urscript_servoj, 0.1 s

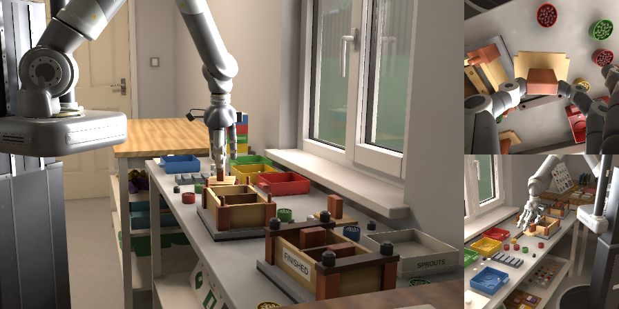R joints -39 32 25 117 -32 39 -43, 290 422 896, -1 3 -100, -39 92 3, 41, tips 0 -33 175, 30 96 176, 0 31 177, -30 99 175. Torso joints 779. Base. Camera 957 -799 1176, -45 87 -18, 89 46 0
servoj([-0.6877, 0.5630, 0.4395, 2.0447, -0.5607, 0.6825, -0.7563])
rq_move(186)
set_thumb([0.000, -0.033, 0.175])
set_index([0.030, 0.096, 0.176])
set_middle([0.000, 0.031, 0.177])
set_ring([-0.030, 0.099, 0.175])
set_torso([0.779])
set_base([0.000, 0.000, 0.0000])

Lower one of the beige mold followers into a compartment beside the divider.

servoj([-0.6557, 0.4770, 0.3961, 2.0726, -0.4638, 0.7199, -0.5851])
rq_move(211)
set_thumb([0.000, -0.004, 0.165])
set_index([0.030, 0.095, 0.176])
set_middle([0.000, -0.010, 0.159])
set_ring([-0.030, 0.098, 0.175])
set_base([0.000, 0.000, 0.0005])
